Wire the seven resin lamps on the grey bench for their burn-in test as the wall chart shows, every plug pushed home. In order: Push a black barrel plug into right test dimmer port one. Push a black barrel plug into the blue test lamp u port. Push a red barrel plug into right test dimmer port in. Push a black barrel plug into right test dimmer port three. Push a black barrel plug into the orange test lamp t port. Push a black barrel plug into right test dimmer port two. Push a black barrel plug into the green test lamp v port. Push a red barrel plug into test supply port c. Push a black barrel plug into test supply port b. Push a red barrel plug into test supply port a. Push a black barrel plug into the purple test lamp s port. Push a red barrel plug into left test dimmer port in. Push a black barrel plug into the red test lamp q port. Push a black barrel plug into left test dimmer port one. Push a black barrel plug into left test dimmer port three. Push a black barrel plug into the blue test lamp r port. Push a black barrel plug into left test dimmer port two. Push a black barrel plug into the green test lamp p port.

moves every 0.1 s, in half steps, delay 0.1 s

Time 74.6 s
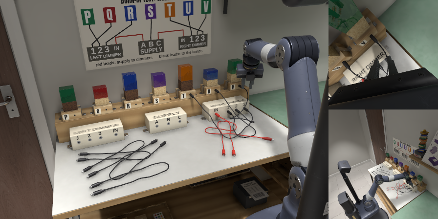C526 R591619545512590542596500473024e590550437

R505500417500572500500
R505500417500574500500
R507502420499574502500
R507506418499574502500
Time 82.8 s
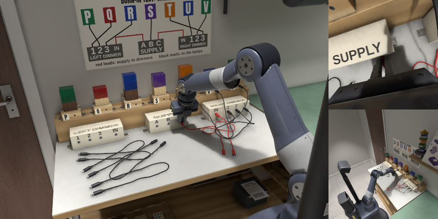C526 R511646521486591539595500532011e562556436

hold
R503496497
hold
hold
R503496497500500500513
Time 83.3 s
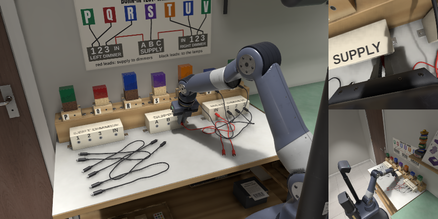C526 R511646521486590541595500532011e562555435

hold
hold
hold
R504488495
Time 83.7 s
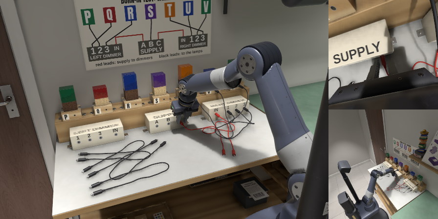C526 R511646520486590541595500532024e562555435

R506466487
R510446470
R518432449
R512436434500510500500
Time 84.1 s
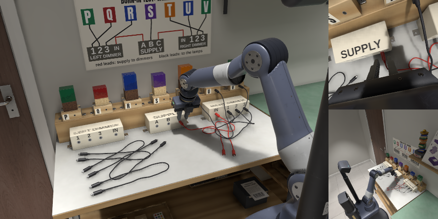C526 R513635514486590541595500532024e567549427

R494452426500526500500
R468476428500544500500
R442496436500564500500
R428510445500572500500
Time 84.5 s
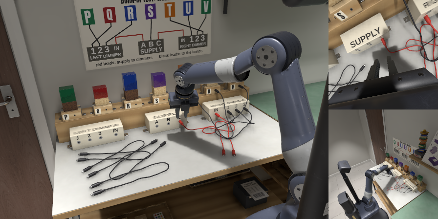C526 R507629499499590543600501501024e564547419

R428516450500572500500
R437514455500566500500
R445510462499556502500
R459506473499542502500
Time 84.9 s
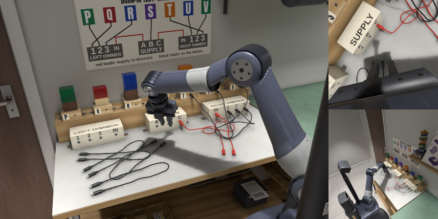C526 R492632489519590539589501454024e548555421

R474504483500528500500
R487502489500516500500
hold
R503500499
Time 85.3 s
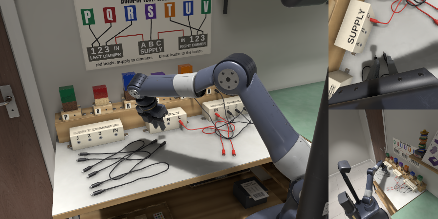C526 R488633487524590536582501442024e543559422

hold
hold
R504514501
R507534505
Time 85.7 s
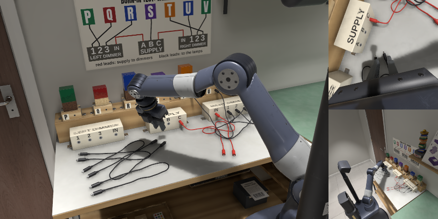C526 R488634487524590535582501442024e543559422

R510552508
R509560510499498502500
R508558507
R507552505
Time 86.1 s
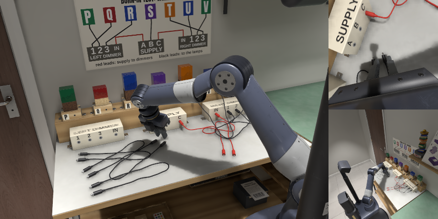C526 R490647489523591535582501443024e541562425

R504538501
R503526499500498500476
R501512498
R503502499500500500500
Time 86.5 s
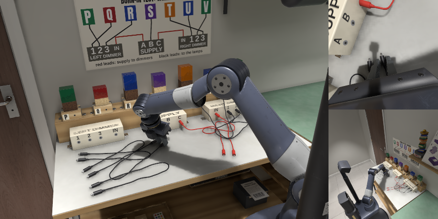C526 R490653489523591535583501444012e540564426

hold
R502494501
R502476501
R504454501500496500500
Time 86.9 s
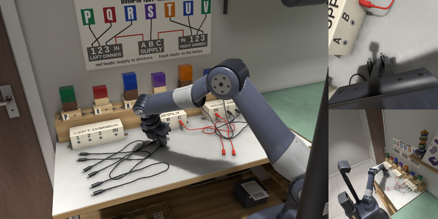C526 R490652489523591535583501444011e540563426

R510436508500482500500
R518430515500468500500
R526442524500454500500
R528462529500442500500
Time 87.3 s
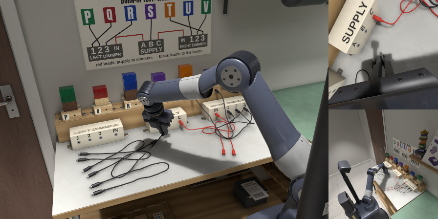C526 R493639492515591540593501463011e548556423

R531478534500436500500
R529494531500438500500
R531510534502436501500
R527520537502440501500
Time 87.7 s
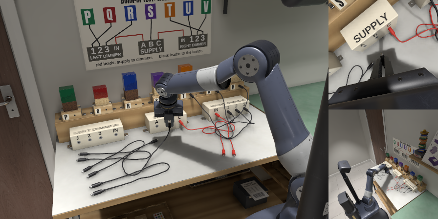C526 R499637500495590543599501510011e559550422

R515530543500458500500
R501536545500476500500
R495532540
R494522530
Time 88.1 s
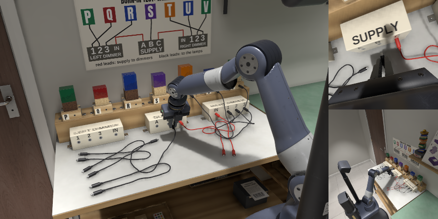C526 R500644509486590541595500531011e559553429

R497510514
hold
hold
R503498499500498500500
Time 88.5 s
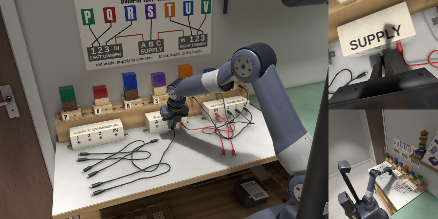C526 R500646511486590541595500531011e558555431

hold
R499498504
R495498515
R492498523
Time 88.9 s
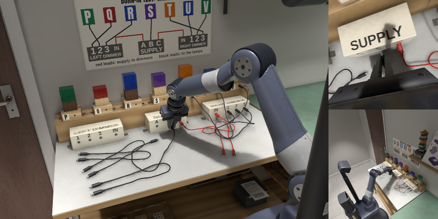C526 R499646512486590541595500532011e557556432

R494498523
R495498520
R494498523
R494498523
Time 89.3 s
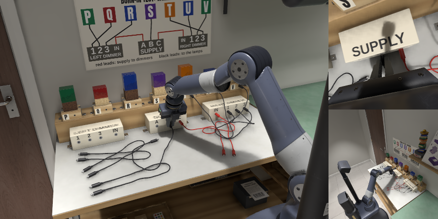C526 R498646516487591539595500532011e556558435

R496498518
R499496510
R501496503
R503496497
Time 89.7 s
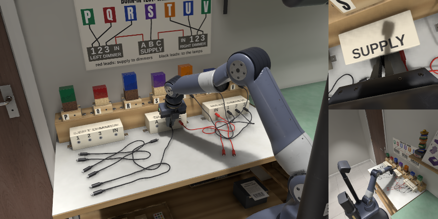C526 R498646516486591539595500532011e556558435

hold
hold
R503496499
hold
R503496499500500500513
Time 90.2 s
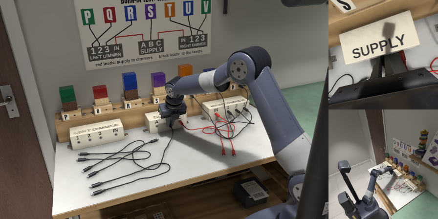C526 R498646516486590540595500532011e556558434

hold
hold
hold
hold
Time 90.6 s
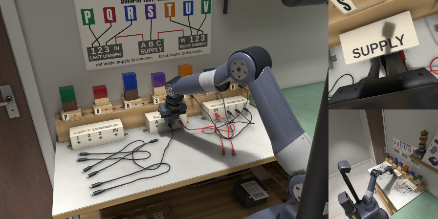C526 R498646516486590540595500532024e556558434

R504482493
R507462486500496500500
R520452477500482500500
R536452470500462500500
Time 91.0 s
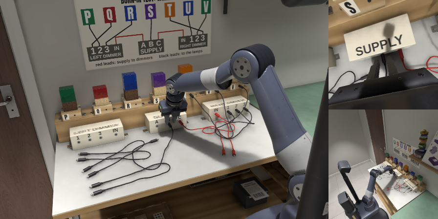C526 R500639513484590540593500538024e559554431

R550458464500444500500
R560464461500432500500
R560472461500428500500
R559476459500426500500
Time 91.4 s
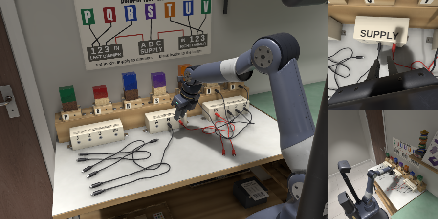C526 R511632505468590528566500575024e572546424

R554484459500424500500
R552490461500424500500
R549496462498426499500
R549498462498424499500
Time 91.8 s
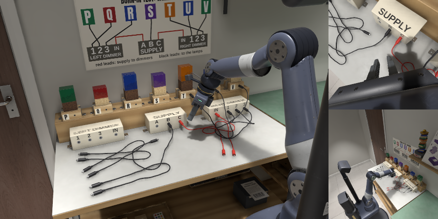C526 R522630497458590507516500599024e579544422

R549500462500424500500
R551500463500424500500
R552500461501424498500
R550502460501424498500
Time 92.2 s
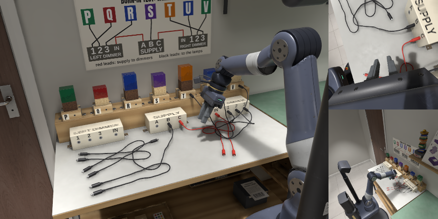C526 R533630489461591484461499592024e582544425

R548506459500424500500
R546506459498424499500
R543506460500428500500
R542508459500428500500
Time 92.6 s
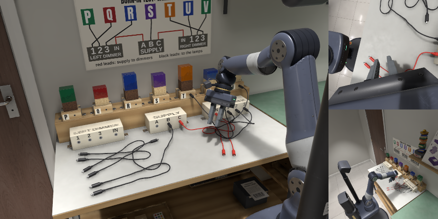C526 R543631480475591466418499557024e582545427

R538510462501432498500
R530508468501444498500
R521506476500460500500
R516504484500474500500
